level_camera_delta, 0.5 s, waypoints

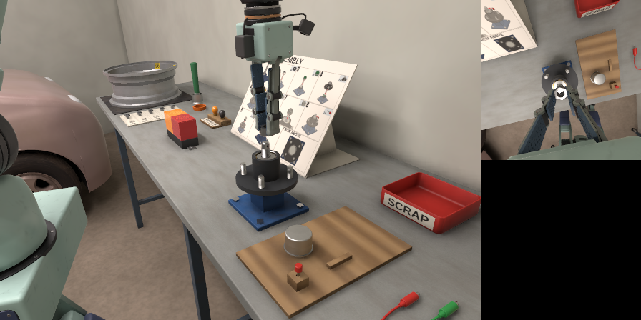R 40 213 629, 1 100 0, 50 0 -87, 26. Camera 415, -3 42 91, 100 6 0

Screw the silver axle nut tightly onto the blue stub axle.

R495513502500499501494
